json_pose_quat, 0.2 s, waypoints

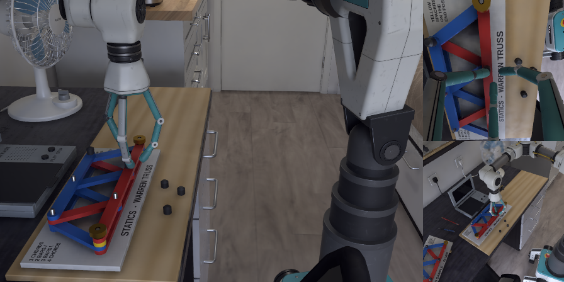R 501 -34 82, 1 0 -100, -69 72 0, 21, tips 0 -15 197, 16 9 199, -15 9 199. Base. Camera 494 778 513, -16 -88 -44, -98 18 0
{"arm": {"position": [0.501, -0.034, 0.082], "rotation": [0.003, -0.371, 0.928, -0.002], "gripper": 0.021, "thumb": [0.000, -0.015, 0.197], "index": [0.016, 0.009, 0.199], "middle": [-0.015, 0.009, 0.199]}, "base": [0.000, 0.000, 0.000]}

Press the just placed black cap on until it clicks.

{"arm": {"position": [0.502, -0.036, 0.064], "rotation": [0.000, -0.372, 0.928, 0.000], "gripper": 0.023, "thumb": [0.000, -0.019, 0.200], "middle": [-0.014, 0.008, 0.199]}}
